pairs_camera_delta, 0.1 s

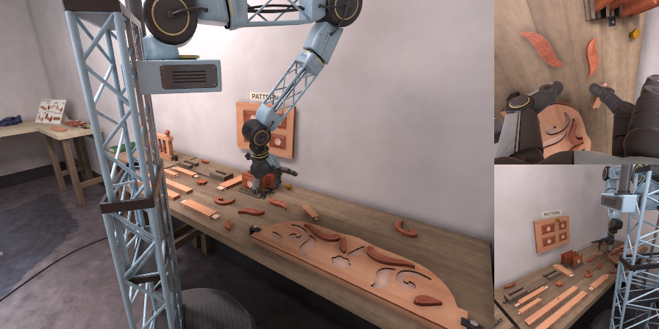R 93 103 1079, 22 77 60, 75 -53 39, 48, tips 0 -37 176, 30 122 159, 0 34 179, -30 124 157. Camera 584, -2 -94 -35

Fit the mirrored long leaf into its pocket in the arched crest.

position x=-38 y=+6 z=+18 rotation rx=-6.6 ry=-19.9 rz=+0.8 grip=-1 thumb thumb_x=+0 thumb_y=+0 thumb_z=+0 index index_x=+0 index_y=+4 index_z=-4 middle middle_x=+0 middle_y=+0 middle_z=+0 ring ring_x=+0 ring_y=-1 ring_z=+1
